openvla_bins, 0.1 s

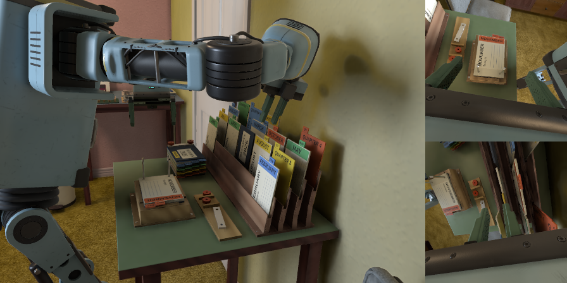R 153 -63 872, -29 85 44, 94 16 31, 24. L -177 -61 963, 14 86 -49, -98 4 -20, 110. Base. Camera 470, 2 -95 -31

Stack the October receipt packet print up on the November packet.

135 127 133 121 129 115 56 128 128 128 128 128 128 255 128 128 128
